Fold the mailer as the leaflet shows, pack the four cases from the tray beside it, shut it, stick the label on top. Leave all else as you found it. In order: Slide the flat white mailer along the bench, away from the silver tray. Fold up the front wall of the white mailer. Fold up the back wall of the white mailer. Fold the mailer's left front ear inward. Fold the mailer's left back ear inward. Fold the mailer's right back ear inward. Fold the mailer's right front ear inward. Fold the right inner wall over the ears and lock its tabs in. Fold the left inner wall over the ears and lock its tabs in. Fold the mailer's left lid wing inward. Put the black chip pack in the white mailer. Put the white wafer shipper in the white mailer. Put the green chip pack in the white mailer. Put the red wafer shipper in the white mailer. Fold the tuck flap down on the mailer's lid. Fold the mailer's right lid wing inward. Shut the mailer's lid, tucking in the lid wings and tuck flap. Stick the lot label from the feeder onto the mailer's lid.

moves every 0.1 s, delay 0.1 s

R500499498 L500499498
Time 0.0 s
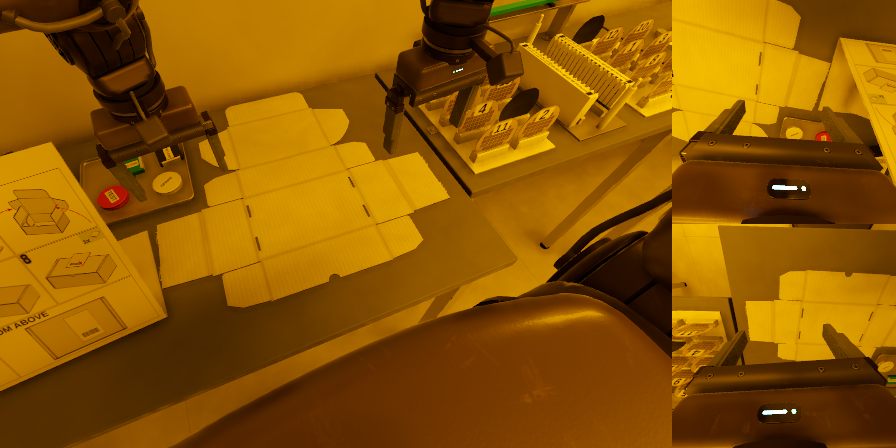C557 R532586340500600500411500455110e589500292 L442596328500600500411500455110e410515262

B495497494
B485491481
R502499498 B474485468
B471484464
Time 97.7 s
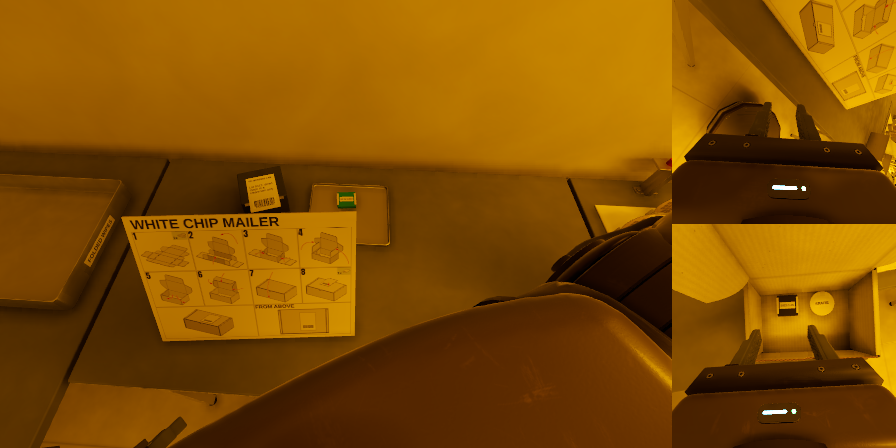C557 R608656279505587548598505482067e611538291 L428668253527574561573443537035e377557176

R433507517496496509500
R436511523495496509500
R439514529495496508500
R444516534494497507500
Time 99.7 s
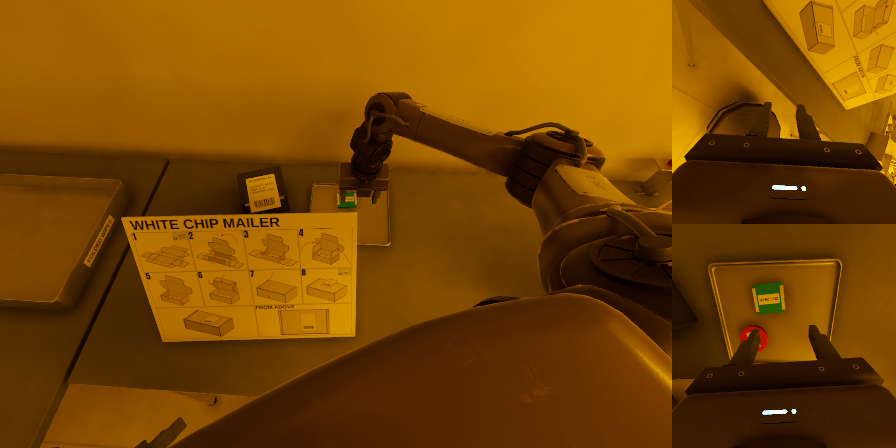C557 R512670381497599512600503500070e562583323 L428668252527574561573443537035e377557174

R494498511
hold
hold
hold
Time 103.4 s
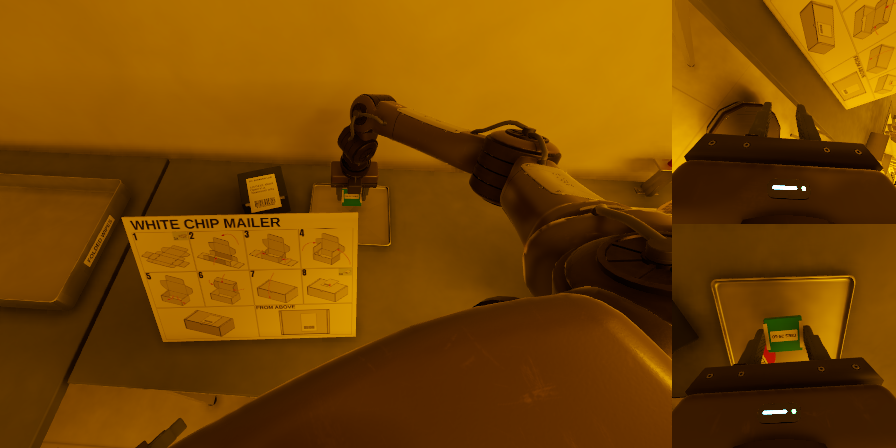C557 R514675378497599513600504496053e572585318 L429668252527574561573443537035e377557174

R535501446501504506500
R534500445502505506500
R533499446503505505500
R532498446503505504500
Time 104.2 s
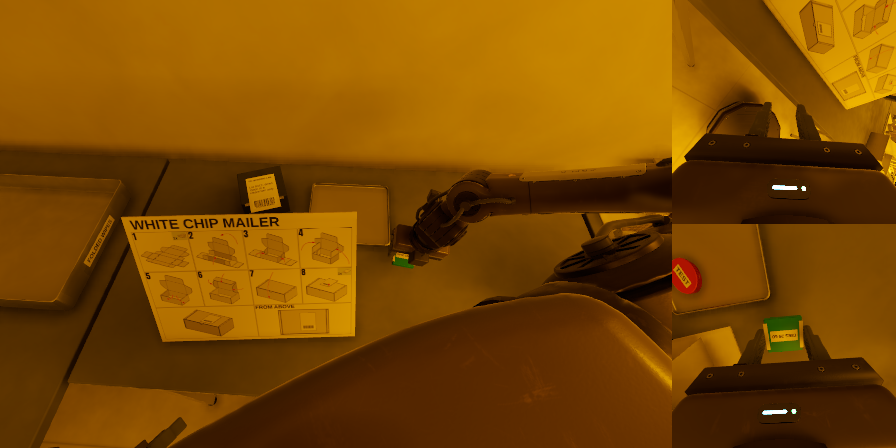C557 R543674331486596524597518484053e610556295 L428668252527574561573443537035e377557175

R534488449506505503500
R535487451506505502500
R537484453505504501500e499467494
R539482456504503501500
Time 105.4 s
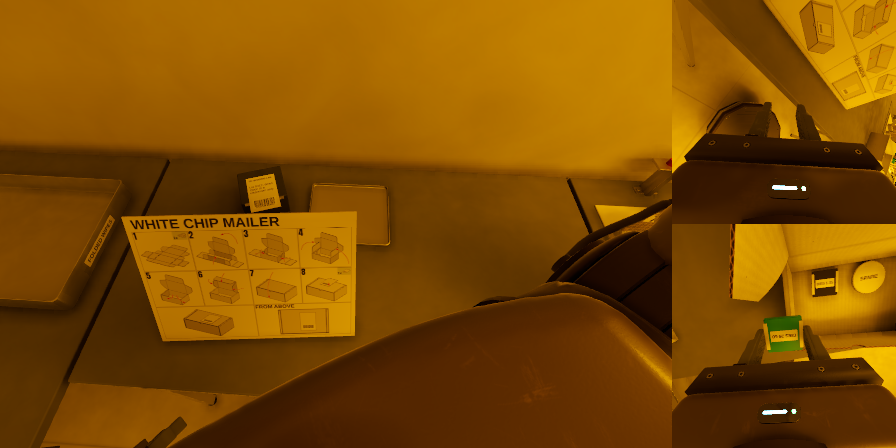C557 R604657280497597523597508475053e604521294 L428668253527574561573443537035e377557176

R536535495491499494500
R515550502
R503551504
R500541504500500500500
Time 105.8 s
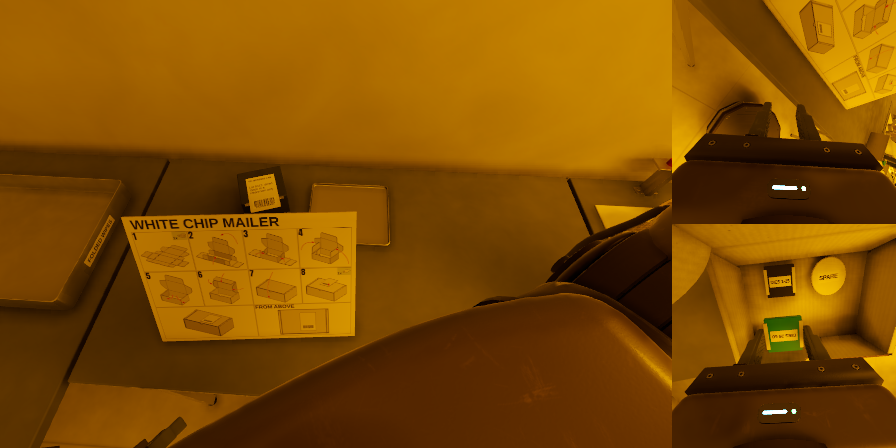C557 R617675278503599512597500476053e610537293 L428668252527574561573443537035e376557175

R499527503
R499517501
R499508500
hold
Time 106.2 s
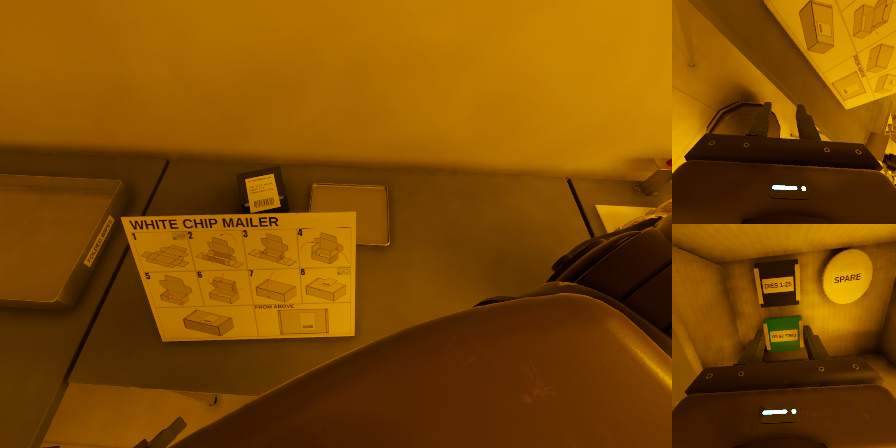C557 R617686279503599512597500476053e611545292 L428668252527574561573443537035e376557175

hold
R500499499500500500510
R500499499500500500509
hold
hold
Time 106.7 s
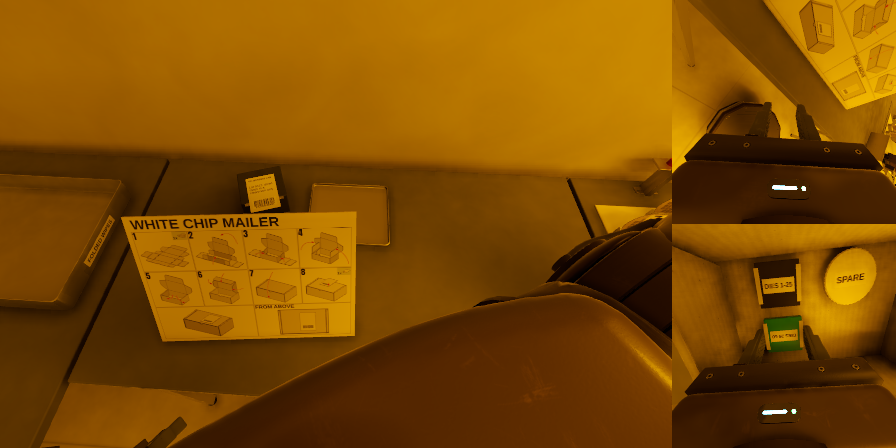C557 R617686280503599512597500476062e611545292 L428668252527574561573443537035e376557176

R500498499
R500485498
R499468496
R497452494
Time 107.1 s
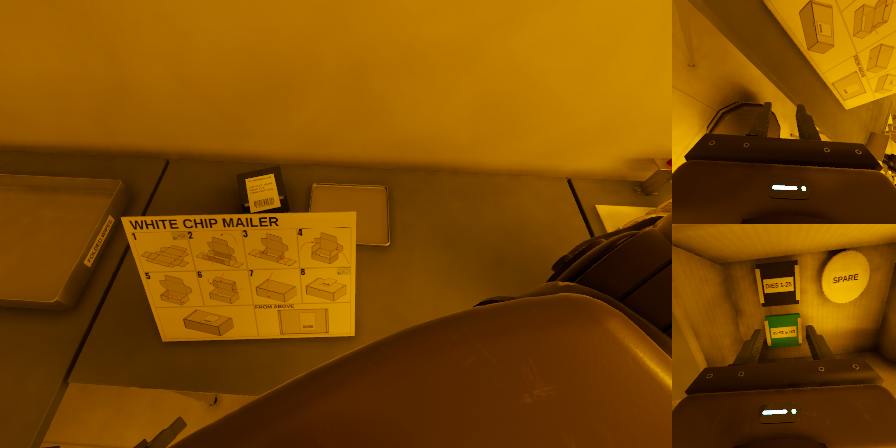C557 R616679279503599512597500476062e610538293 L428668252527574561573443537035e376557175

R494441493
R477450496504502504500
R454469502508504508500e492476496
R440486508509505510500
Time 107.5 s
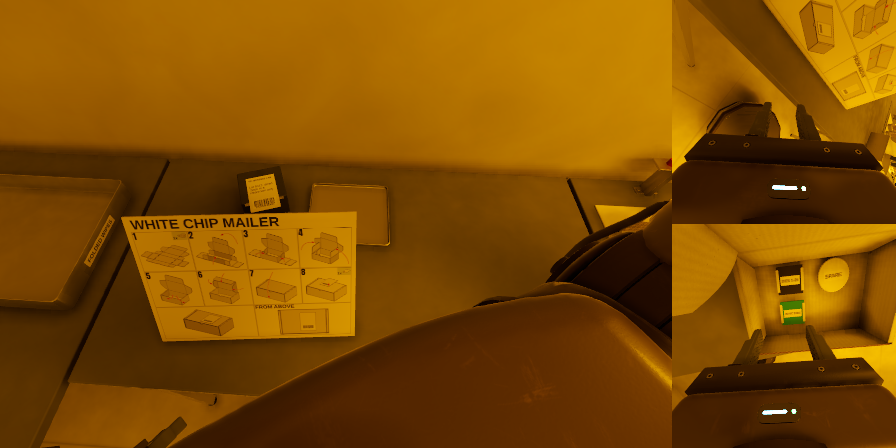C557 R606659278498598518596506473062e604521294 L428668252527574561573443537035e377557176

R434497513509503510503
R434505519507501510500
R437511525505498509504
R441516532502495507500
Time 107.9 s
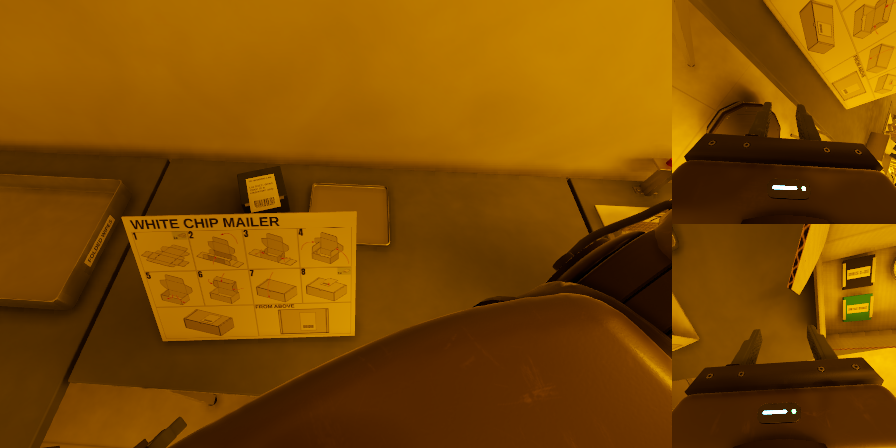C557 R577660288485595528594523473066e607526292 L428668253527574561573443537035e377557176

R445518537500494506500
R451519542498494505500
R455519546496493503500
R458517549495493502503
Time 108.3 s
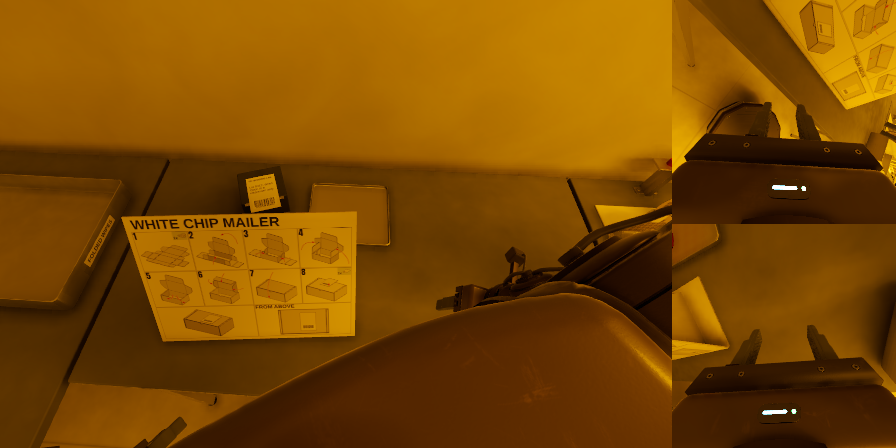C557 R555669307476594524594529482066e611538292 L428668252527574561573443537035e377557176

R461514550495494501500
R462511551495495500500
R461509551494496499500
R460506551495497498500
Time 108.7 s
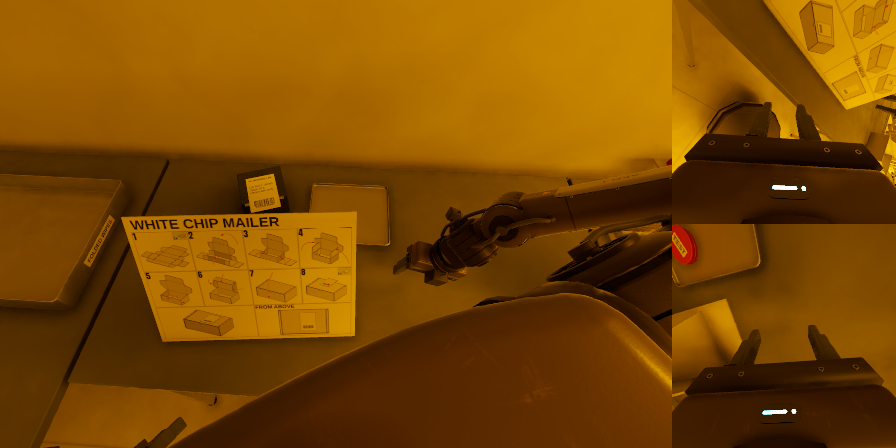C557 R537674331473595515595529487069e609560296 L428668252527574561573443537035e377557175

R460503550496497497500
R458500548497496495503e456550529
R455497546498496493500e445540534
R451493542500495490500
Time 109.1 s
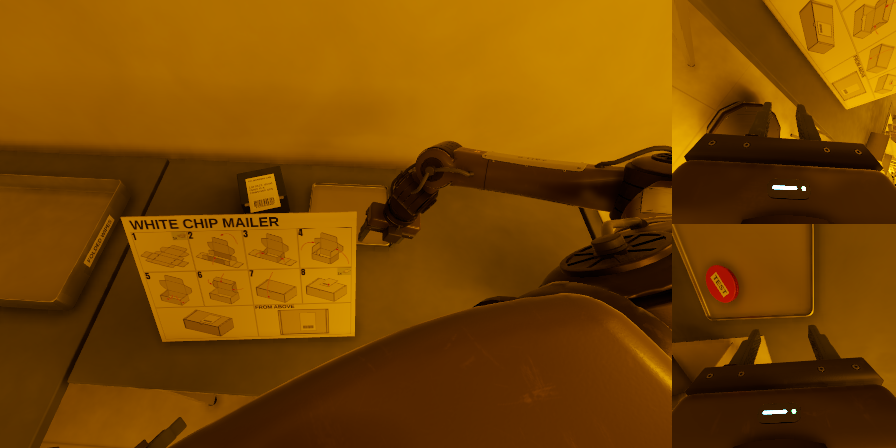C557 R519675354479597508597522491069e591582308 L428668252527574561573443537035e377557175

R449490536502494487504
R454489526504493486500
R462489516505493487500
R479492507504496491500
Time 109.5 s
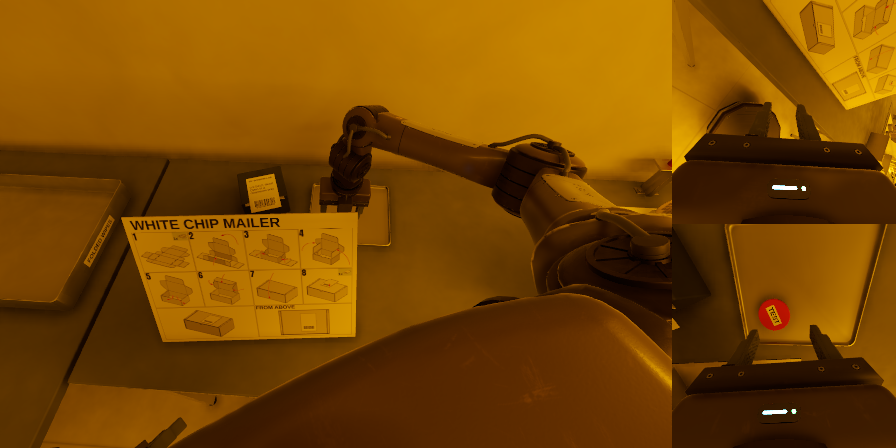C557 R499671366497599511600503501073e563587320 L429668252527574561573443537035e378557175

R494496502
hold
hold
hold
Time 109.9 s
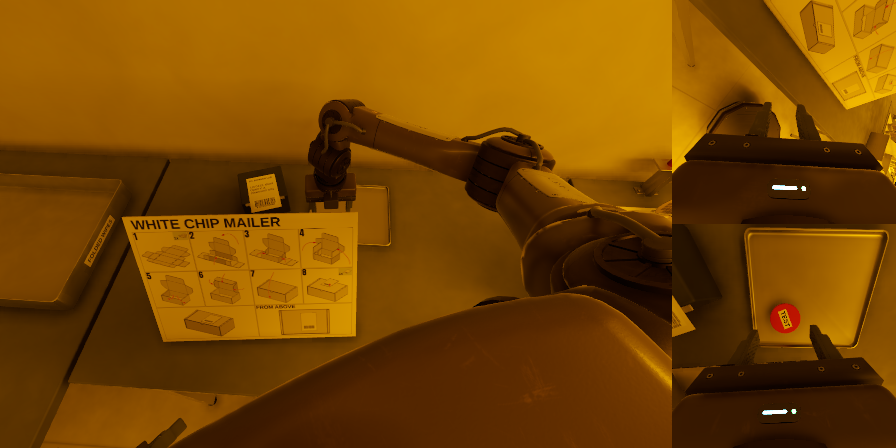C557 R497670367500599512600500502073e559587321 L428668252527574561573443537035e377557175

hold
R500514501500499500500
R501528502
R502531502
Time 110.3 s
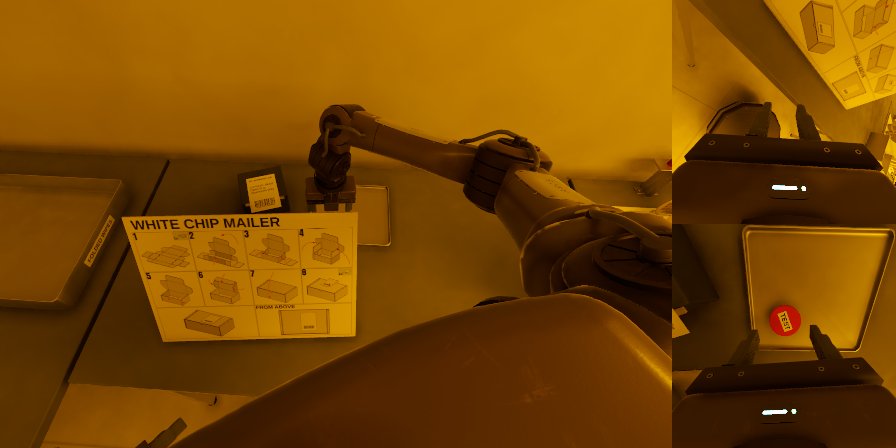C557 R497676368500599512600499503073e558589321 L428668252527574561573443537035e377557175

R502526502
R502519502
R501513501
R500506500
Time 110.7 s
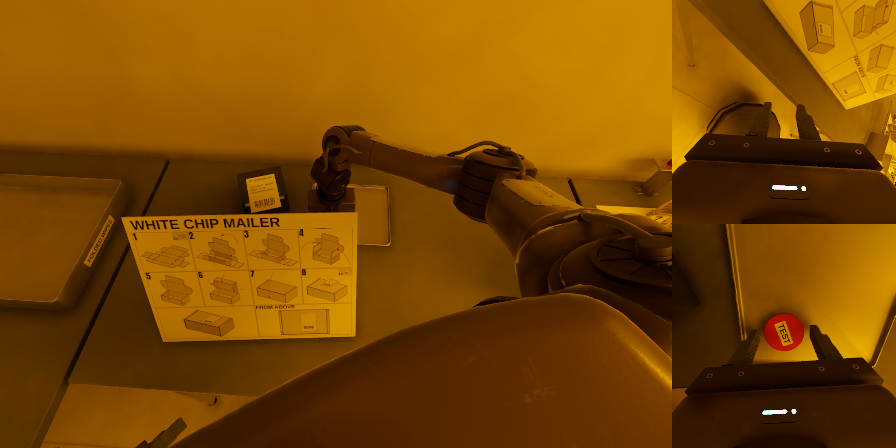C557 R498686369500599512600499503073e555591319 L428668252527574561573443537035e377557175

hold
hold
R501499499500500500496
hold
hold
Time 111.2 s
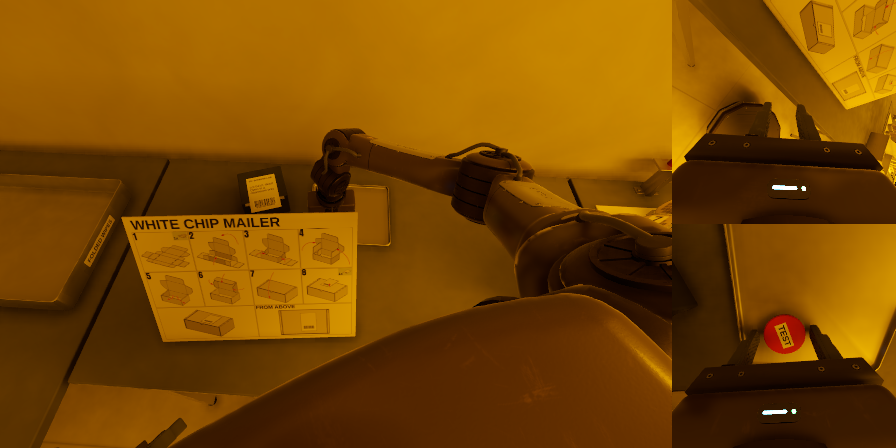C557 R498686369500599512600499503073e555592319 L428668252527574561573443537035e377557175

R501499500
R501499500500500500496
hold
R501499499500500501496
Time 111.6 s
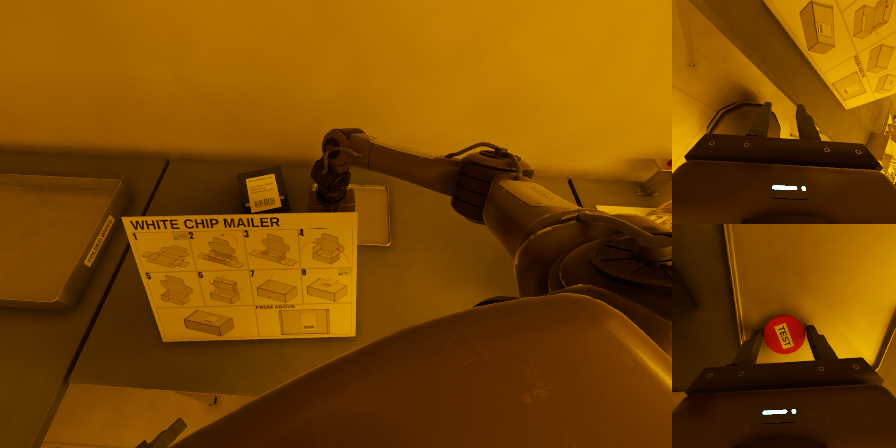C557 R498686369500599512600499503065e555591319 L428668252527574561573443537035e377557175

hold
R501500499500500500496
hold
R501500499500500500496
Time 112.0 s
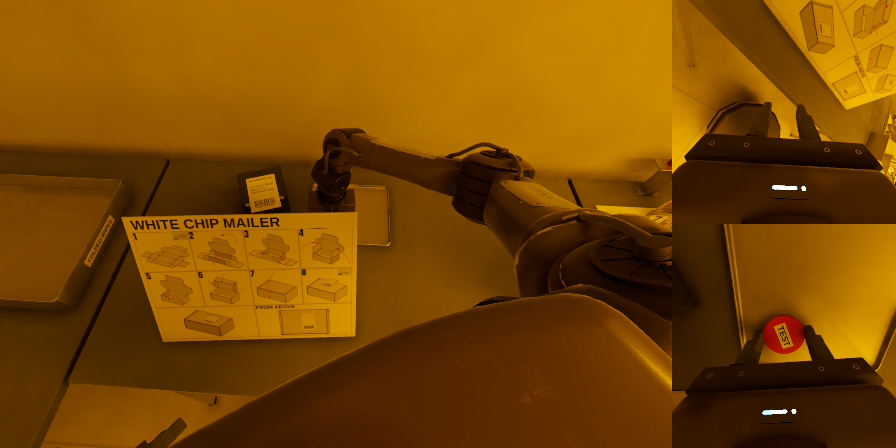C557 R497686369500599512600500503058e555591319 L428668252527574561573443537035e377557175

hold
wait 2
R501482499
R500463499500498500500
R499445497502488502500
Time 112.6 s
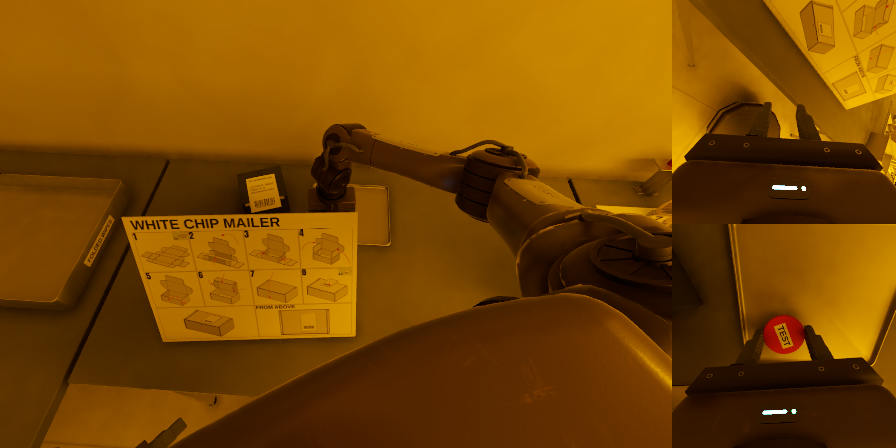C557 R497678369499599512600500504058e558589320 L428668252527574561573443537035e377557175

R498438494502478504500
R497443494502477505500e522474508
R497456494501481505500e516474508
R498476496500490503500e508485504
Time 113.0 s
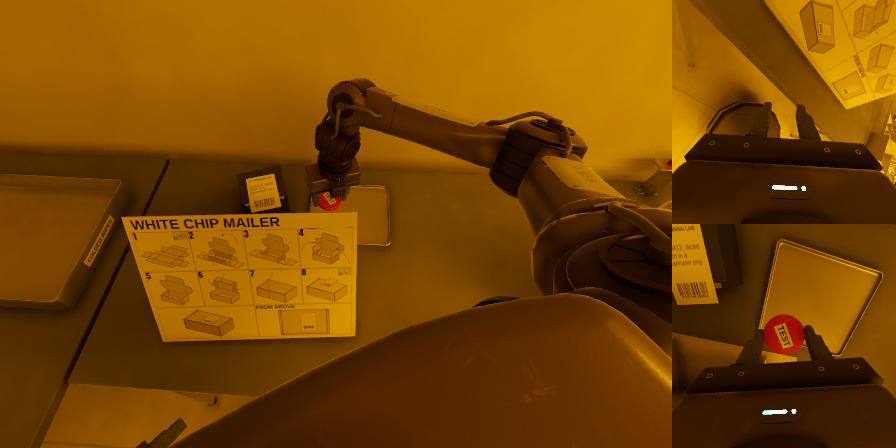C557 R496654367489598514594506535058e568578323 L428668252527574561573443537035e377557175

R499493499500497501500e500494502
hold
hold
R501498499
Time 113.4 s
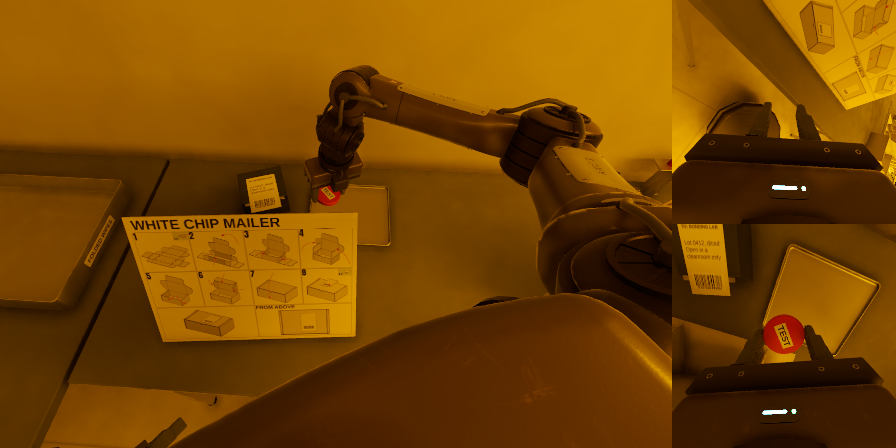C557 R495653367488598514593506537058e569577323 L428668252527574561573443537035e377557175

R502494499e498496500 L501494498e500495500
R501486499e498487500 L501486499e500487500
R501479499e498480501 L501479499e500481501
R501476499e498478501 L501477499e500479500
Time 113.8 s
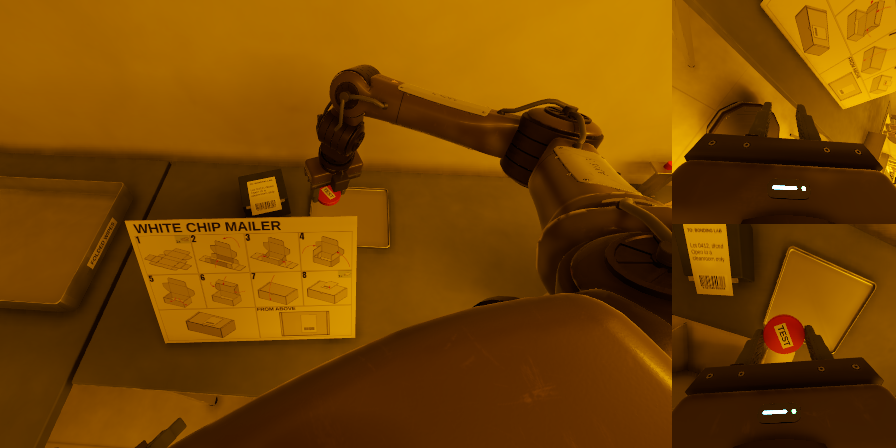C557 R495652367488598514593506537058e569577323 L429668252527574561573443537035e377557174

R501479499e498480501 L500479500e500480501
R500484499e497483500 L501485498e499485502
L501492500e499493502
hold
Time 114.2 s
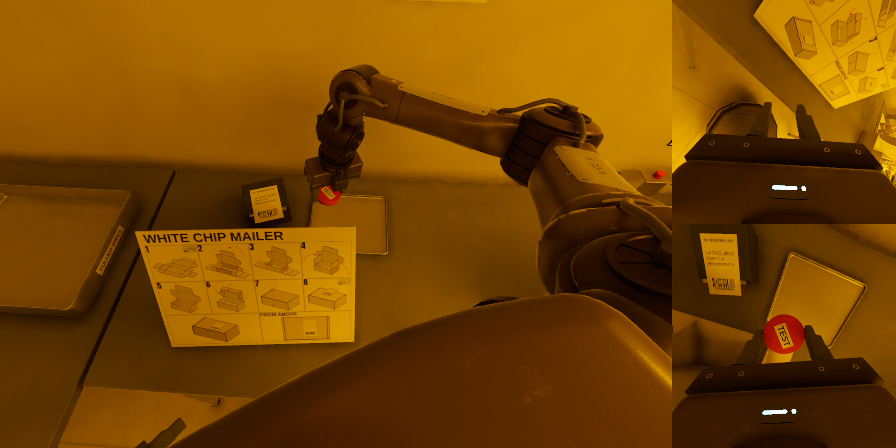C557 R495653367487598514593507537058e569577323 L428669252527574561573443537035e377558175

hold
hold
hold
R501498499
B498496496
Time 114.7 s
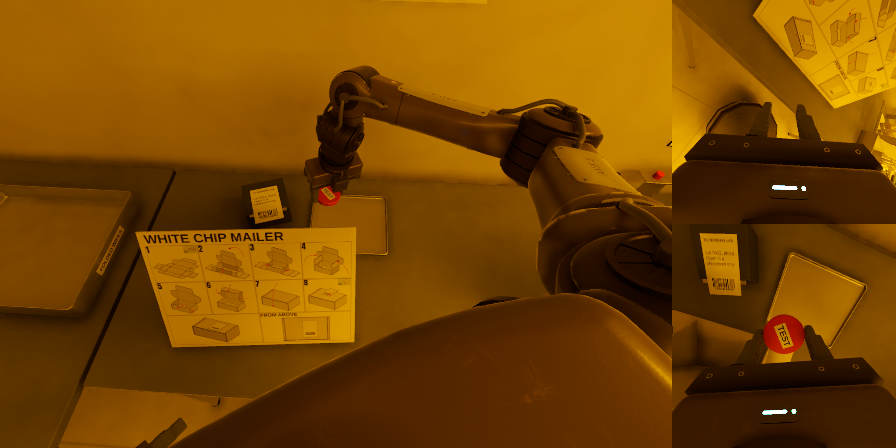C557 R495653367488598514593506537058e569577323 L428668252527574561573443537035e377557175

B495489487
B491481476
L505498500 B487473466
B483465457
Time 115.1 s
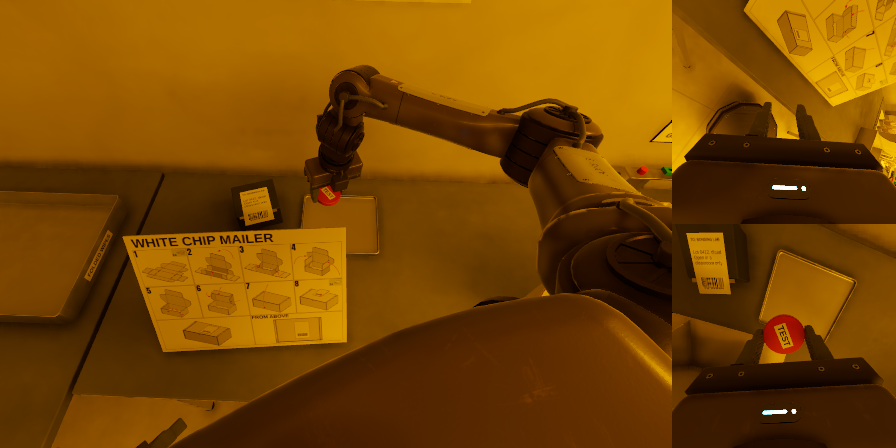C557 R497653367488598514593506537058e576577322 L430668252527574561573443537035e381557177

B480458449
B477453442
B475449436
B472446431
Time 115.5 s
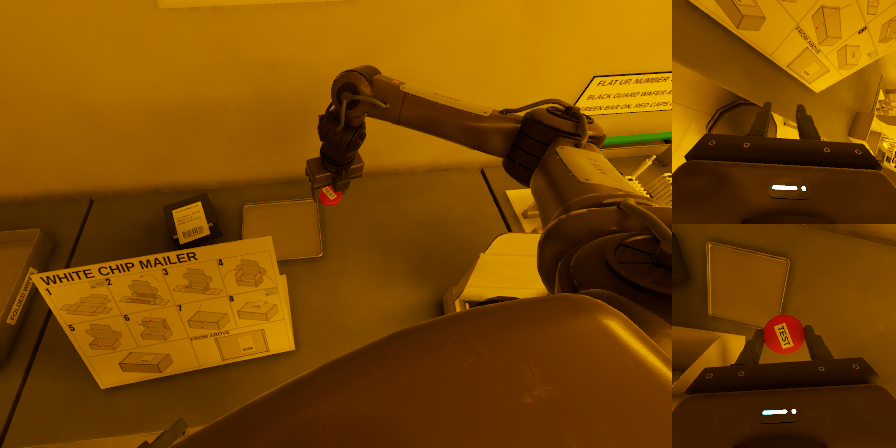C557 R496653366488598514593506537058e576577321 L429668251527574561573443537035e380557178

B470443428
B469441426
B469440424
B469441425
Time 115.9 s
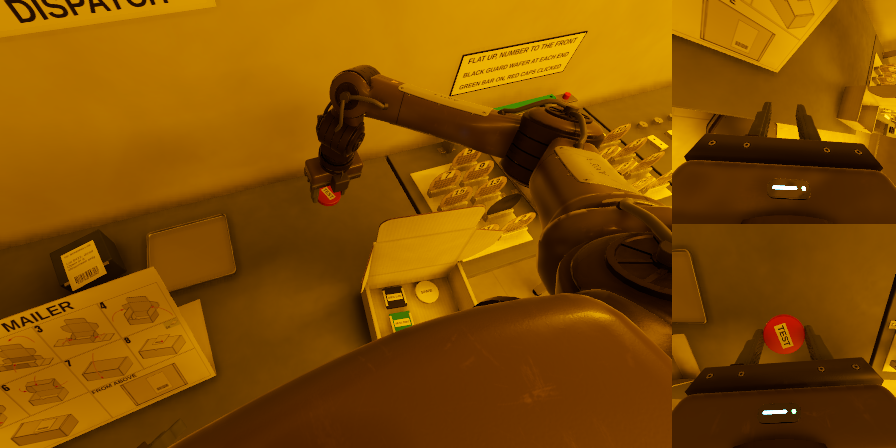C557 R496653366488598514593506537058e577577321 L429668251527574561573443537035e380557178

B470442427
B472445431
B474449436
B477454442
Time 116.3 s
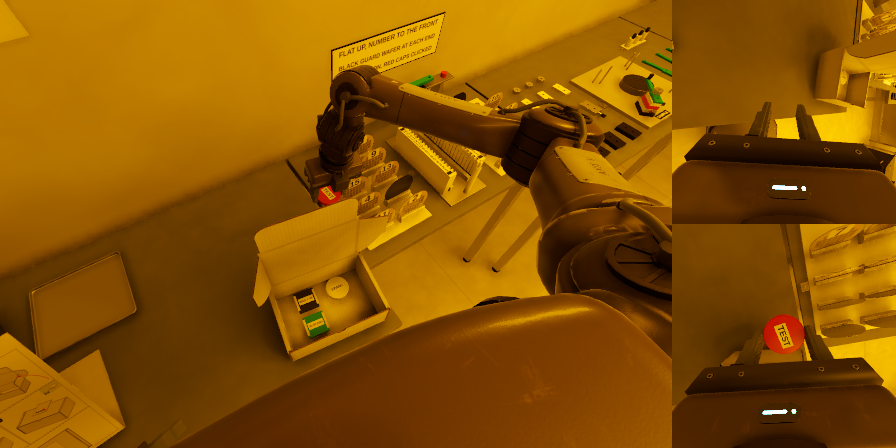C557 R495653366487598514593507537058e574577321 L428668251527575561573443537035e378557177

B480459448
B483465456
R499499499 B487472466
B491480475
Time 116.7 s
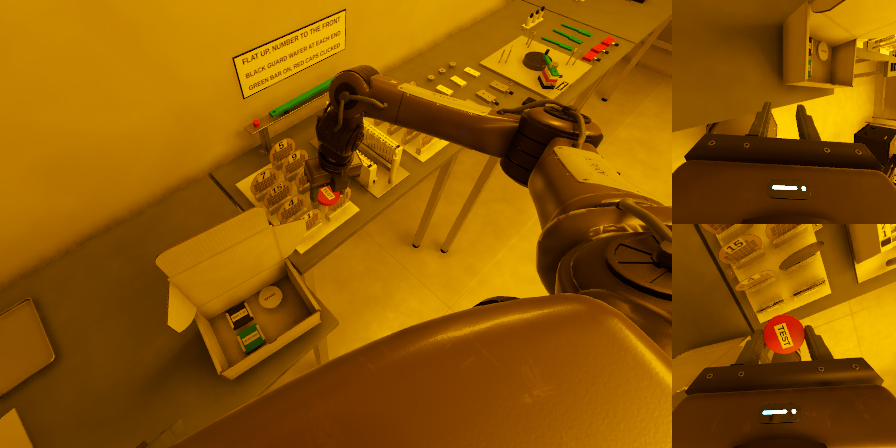C557 R495653366487598514593507537058e570577322 L428668252527575561573443537035e377557176

B495488485
hold
hold
hold
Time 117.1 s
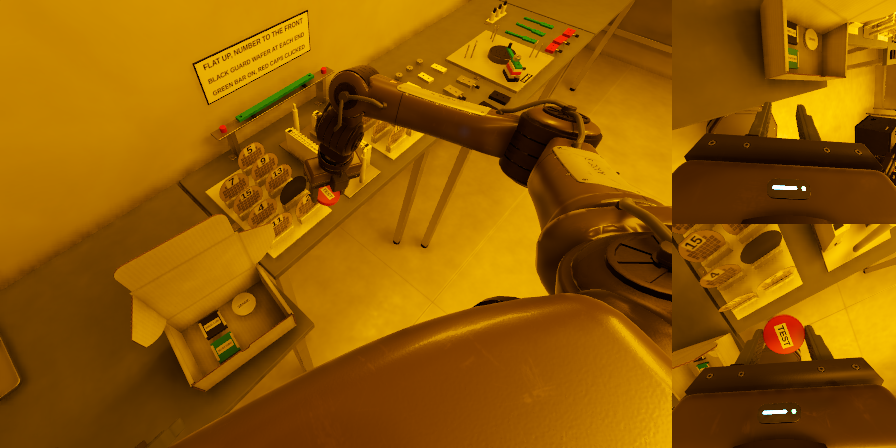C557 R494653367487598514593507537058e567577323 L427668252527575561573443537035e376557174

hold
hold
R502500497
R497502484500498501500e501497501
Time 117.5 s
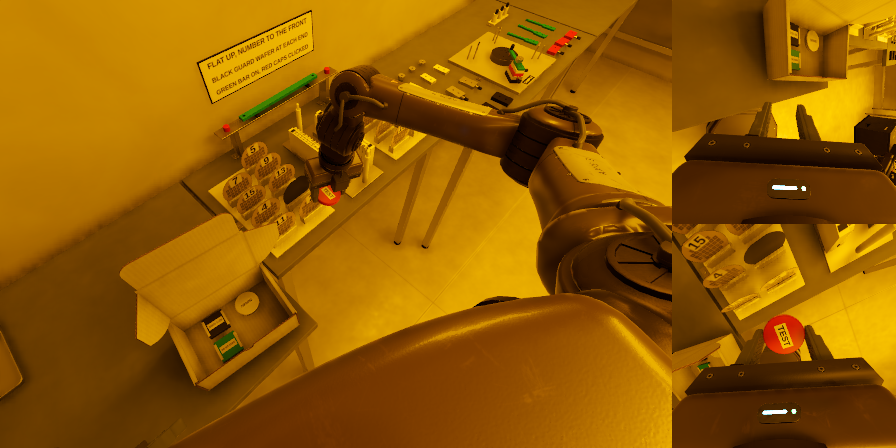C557 R496653367488598514593506537058e569577323 L429668252527574561573443537035e378557175

R490505467500496501500e502498500
R482508452499496501500e497505499
R475511443498496500500e488507501
R471512442498496500500e479507503
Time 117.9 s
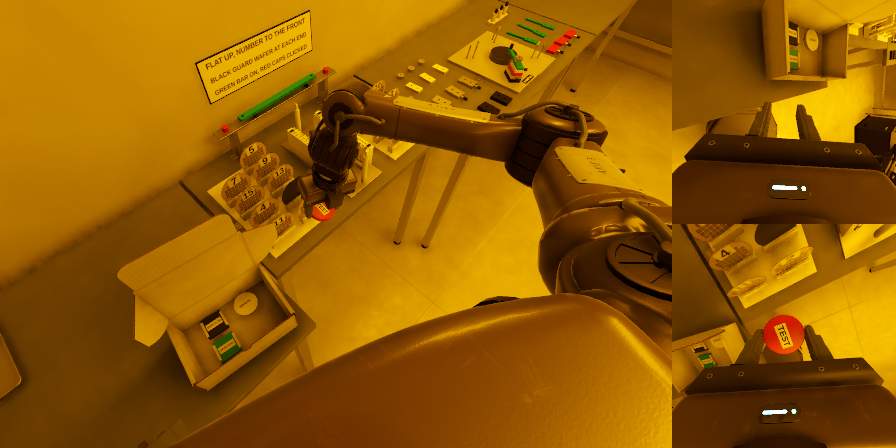C557 R489656351486598512591508542058e568578323 L428668252527574561573443537035e377557175

R470512443499497500500e472505505
R471512443500497500500e468506504
R472511443501497500500e464508502
R471513444502496499500e457507501
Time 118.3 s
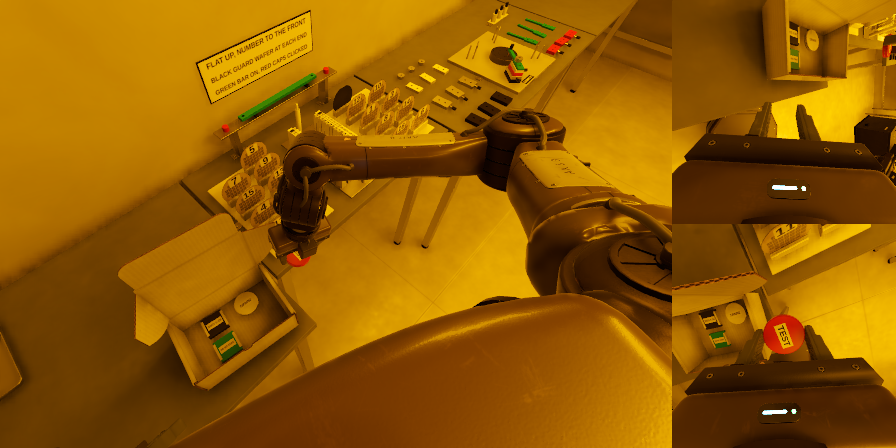C557 R475662326486598511588508546058e555581325 L428668252527574561573443537035e377557175

R470516447502494498500e450511496
R465522457501491496500e443514489
R464530470499490493500
R475543486499493495500
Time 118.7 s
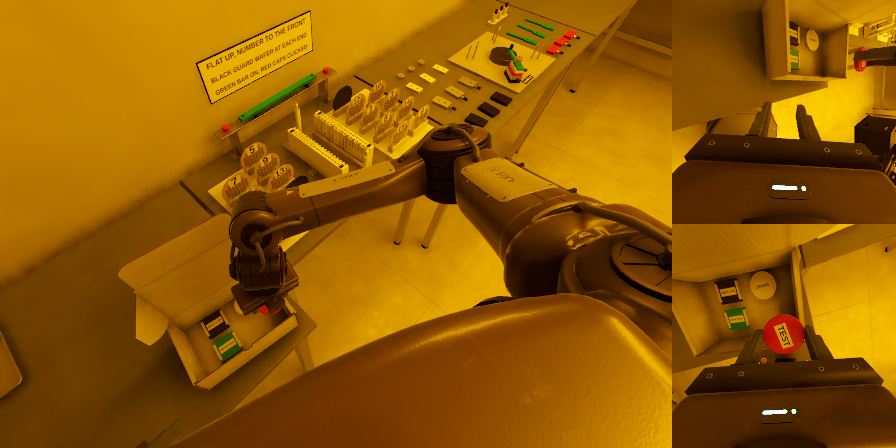C557 R459671305490599511583502556058e531587322 L428668252527574561573443537035e377557175

R489554500
R499550505e498521485
R502539505
R501526503
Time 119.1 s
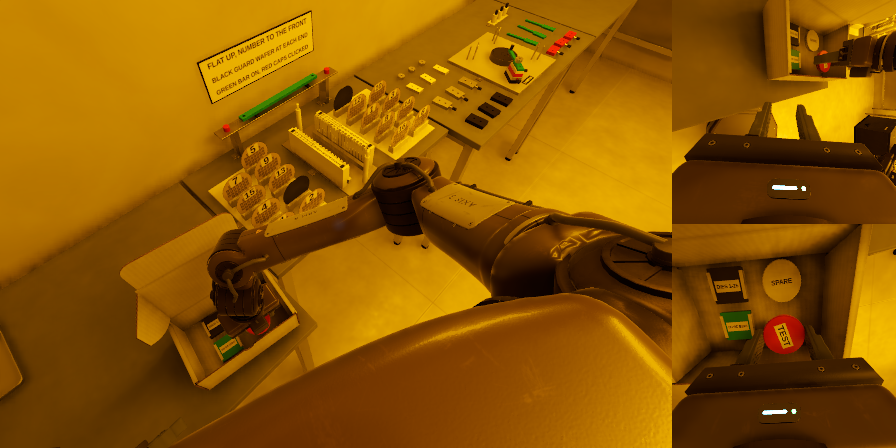C557 R455692304493599510581499559058e527595315 L429668252527574561573443537035e378557175

R500515501
R500507501
hold
hold
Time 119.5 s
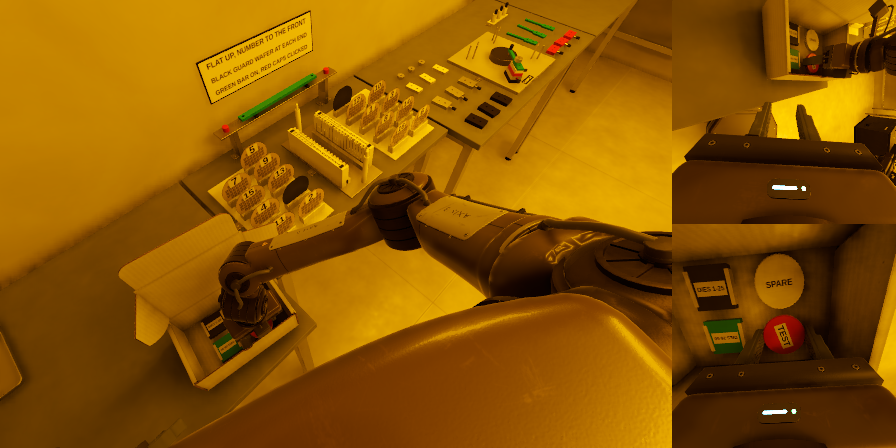C557 R454699305493599510581500559058e525596313 L429668252527574561573443537035e378557175

hold
hold
L501499500
R501499499500500500510
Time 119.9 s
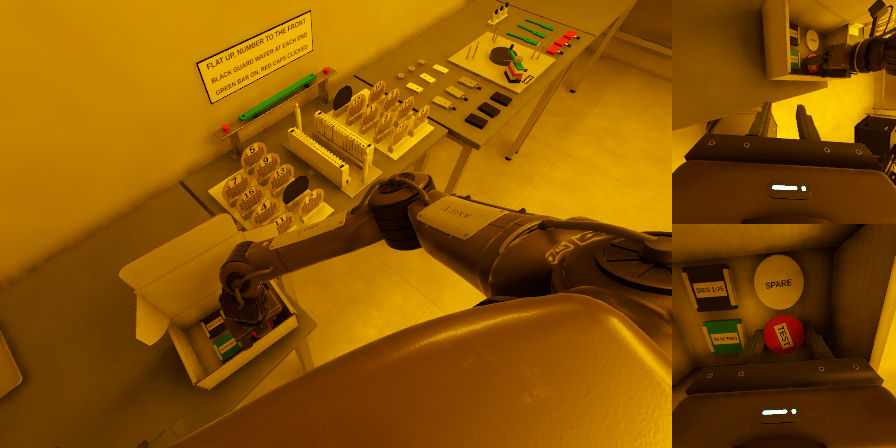C557 R454699305493599510581500559058e525596313 L429668252527574561573443537035e378557175

R501499499500500500505
hold
hold
hold
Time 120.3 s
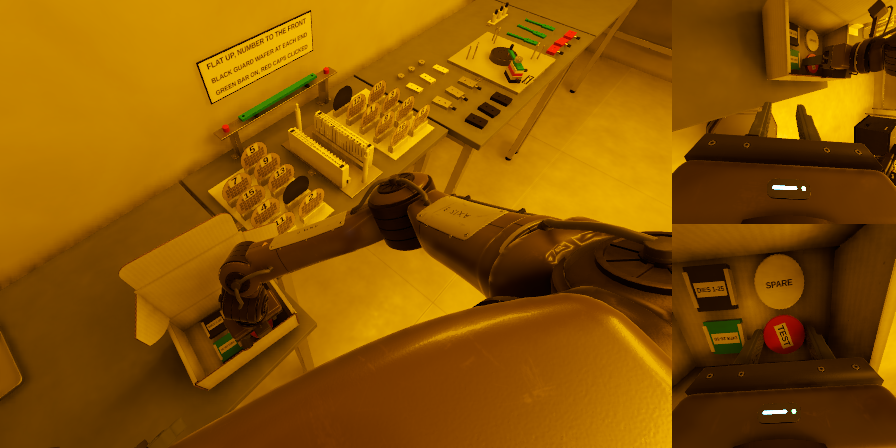C557 R454699305493599510581500559064e525596313 L429668252527574561573443537035e378557175

hold
R502491499
R503477497
R505462497499501500500
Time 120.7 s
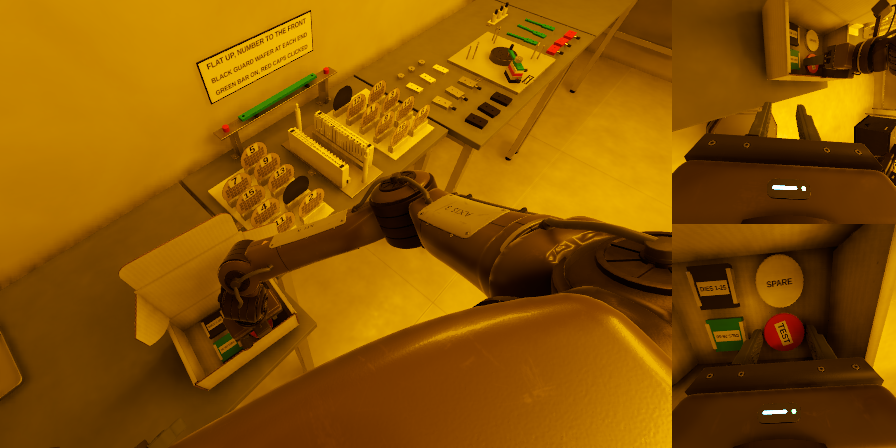C557 R454694304493599510581500559063e527595315 L429668252527574561573443537035e378557175

R507451497499502501500
R511449500496504503496
R517454506492509505500
R524461514487515508489
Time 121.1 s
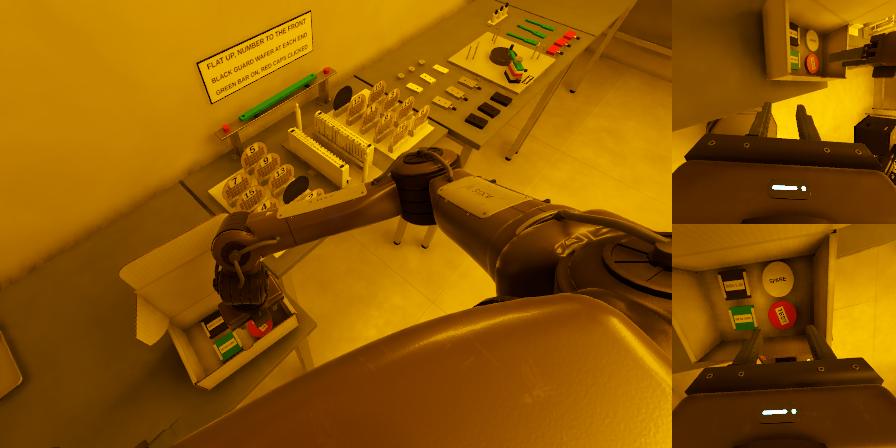C557 R459673305488599505585507553063e537589322 L429668252527574561573443537035e378557175

R531467521482520511500
R535470525479523513486
R535471528477524514500
R530471527477524513495
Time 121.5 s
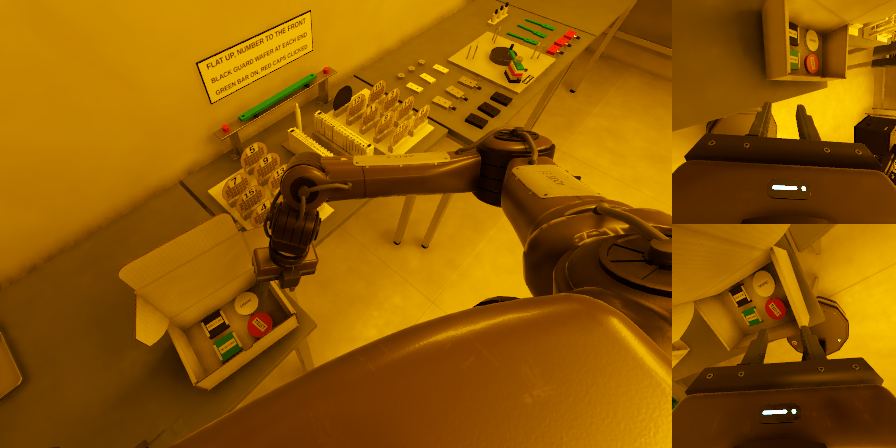C557 R472659315467593483592535516047e568583321 L428668252527574561573443537035e377557175

R522470525476524511500
R513468522474523508500 L501500502498496498500
R504468519473521505500 L502501508493488494500
R494467516472520502500 L504501513488480490500
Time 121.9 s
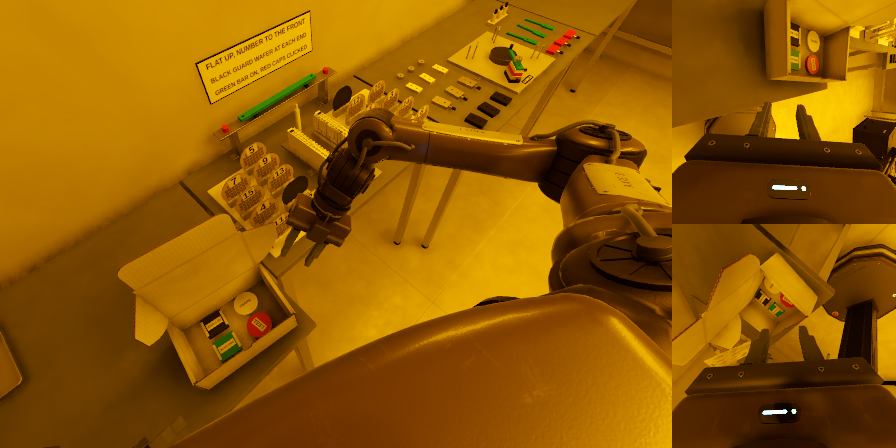C557 R479645326446577466584544468042e581579317 L429668254525576560567442546035e377558176

R487466513470518500500 L505501518484473487500
R483465512469517499500 L507500520483470485500
R482465512468517499500 L508500519482469484500
R479469512471516499500 L508500518482468484500
